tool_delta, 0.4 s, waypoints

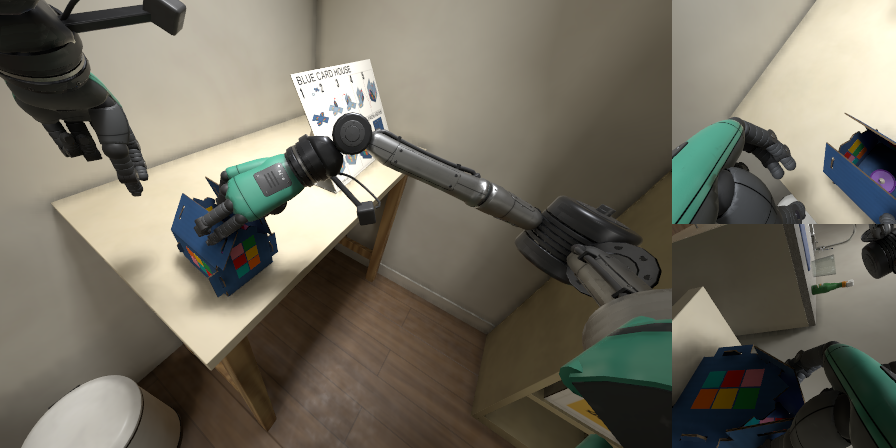R -134 272 292, -55 78 30, -63 -15 -76, 71, tips 15 7 127, 23 93 127, 6 93 126, -10 40 62, -21 40 55. L -255 193 283, 7 99 -12, 57 -14 -81, 30, tips 15 -25 125, 24 -70 125, 7 -69 125, -10 -41 64, -22 -39 59. Base. Camera 1229, 6 66 75, 100 -8 0

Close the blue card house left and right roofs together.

R501501500503500498480t501507499i500494500m500496499r500501495l500501497 L419531507507497529553t500530500i500471500m500471500r500501502l500500501 B500500500
